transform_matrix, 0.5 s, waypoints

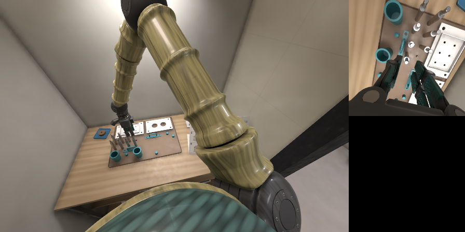R 722 -100 187, 0 -1 -100, 92 -38 0, 33. Base. Head -36 43. Camera 118 -49 828, 59 -42 -68, -58 -81 0
matrix: 0.385 0.923 0.000 0.722 0.923 -0.385 -0.007 -0.100 -0.006 0.003 -1.000 0.187; gripper: 0.033
base: 0.000 0.000 0.000
head: -0.622 0.754

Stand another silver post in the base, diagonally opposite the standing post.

matrix: 0.386 0.923 0.002 0.722 0.923 -0.386 -0.002 -0.101 -0.001 0.003 -1.000 0.081
head: -0.620 0.753
